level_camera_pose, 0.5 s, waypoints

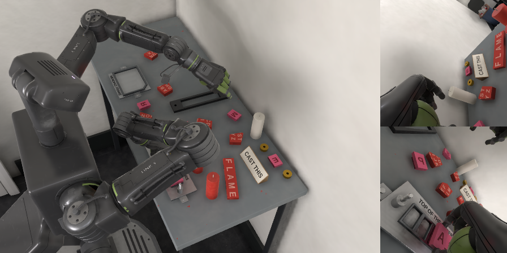R -74 1078 758, 13 95 -29, 91 0 42, 24, tips 14 20 124, 15 72 125, 6 45 62, -10 43 56, -22 42 51. L 110 951 954, 50 86 10, -66 30 69, 33, tips 15 -13 124, 15 -80 125, 6 -43 74, -10 -41 66, -21 -39 59. Base. Camera 1116, 0 76 65, 100 0 0
R481770440513595471591500542024t500500500i500500500m500500500r500500500l500500500 L527738488550586510434530569033t500500500i500500500m500500500r500500500l500500500 B500500500

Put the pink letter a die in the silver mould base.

R481772440513595471591500542009t502524494i504476493l501499500 L527738488550586510434530569034
